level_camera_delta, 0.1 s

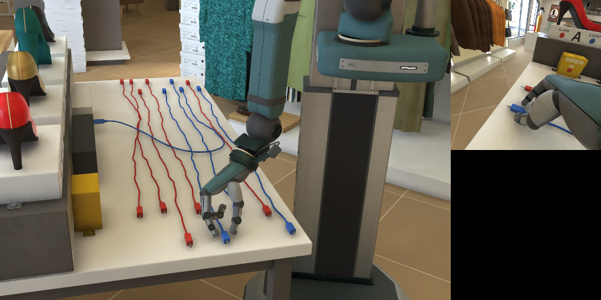R 8 609 967, 12 86 -50, -97 0 -23, 11, tips 15 28 124, 15 65 126, 6 43 74. Base. Camera 628, 1 41 91, 100 -2 0

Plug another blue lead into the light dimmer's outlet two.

R501505497500500500499t500500500i500500500m500500500 B500500500
